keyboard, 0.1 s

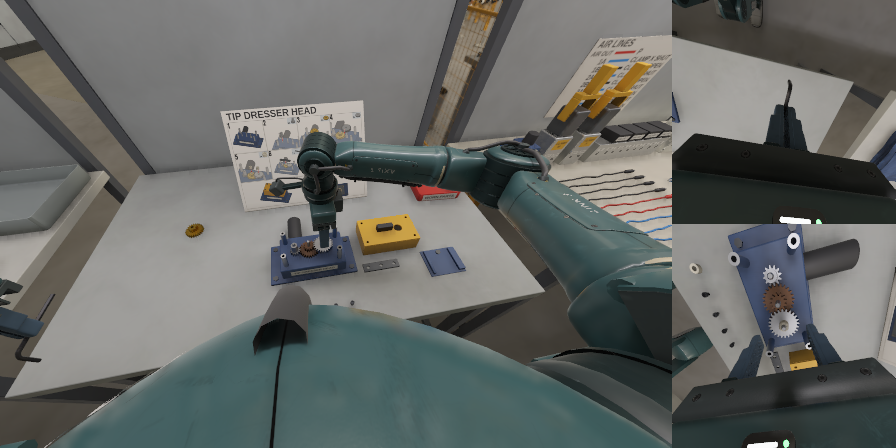R -33 426 334, -1 100 0, -18 -1 98, 61. L -459 351 94, 0 100 0, -98 0 -18, 4. Base. Head -10 50. Camera 1399, 0 77 64, 100 0 0

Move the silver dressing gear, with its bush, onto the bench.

R> f12 L> x3
